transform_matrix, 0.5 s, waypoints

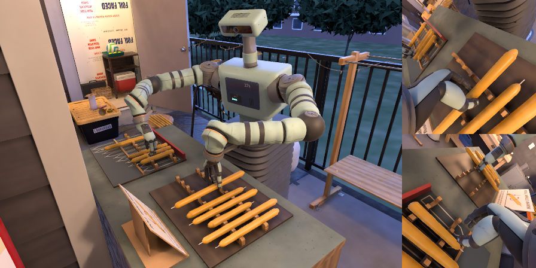R 573 -114 946, -1 -22 -97, 19 96 -22, 28, tips 12 19 104, 18 59 106, 3 60 106. L 536 216 916, 9 39 -92, 17 90 40, 15, tips 12 -26 104, 17 -53 105, 3 -54 105. Base. Camera 1080 711 1468, -63 -64 -44, -70 71 -4
right matrix: -0.982 0.191 -0.006 0.573 0.188 0.957 -0.222 -0.114 -0.037 -0.219 -0.975 0.946; gripper: 0.028; thumb: 0.012 0.019 0.104; index: 0.018 0.059 0.106; middle: 0.003 0.060 0.106
left matrix: -0.981 0.175 0.088 0.536 0.195 0.900 0.390 0.216 -0.011 0.399 -0.917 0.916; gripper: 0.015; thumb: 0.012 -0.026 0.104; index: 0.017 -0.053 0.105; middle: 0.003 -0.054 0.105
base: 0.000 0.000 0.000

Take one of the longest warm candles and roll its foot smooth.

right matrix: -0.946 0.101 0.309 0.535 0.007 0.957 -0.290 -0.046 -0.325 -0.272 -0.906 1.000; thumb: 0.013 0.018 0.104; index: 0.018 0.060 0.106; middle: 0.004 0.060 0.105
left matrix: -0.958 0.039 0.285 0.507 0.064 0.995 0.079 0.078 -0.280 0.094 -0.955 0.947; gripper: 0.000; thumb: 0.015 -0.046 0.097; index: 0.017 -0.039 0.100; middle: 0.003 -0.049 0.103
